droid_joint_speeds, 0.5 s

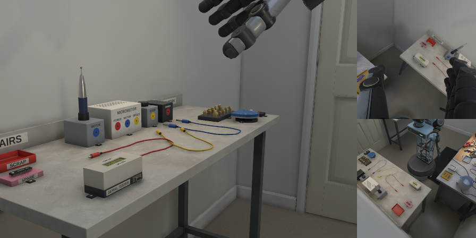R joints -6 33 74 131 75 -63 11, 448 509 331, 71 31 -63, 59 -76 29, 152, tips 0 -92 176, 30 90 178, 0 90 178, -30 90 178. Torso joints 555. Base. Camera 160 1050 306, 56 -80 -21, -82 -58 1

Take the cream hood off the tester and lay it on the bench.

[0.00, 0.00, 0.00, 0.00, 0.00, 0.00, 0.00, 0.00, 0.000, 0.000, 0.000, 0.000, 0.000, 0.000, 0.000, 0.000, 0.000, 0.000, 0.000, 0.000, 0.000, 0.057, 0.000, 0.000]
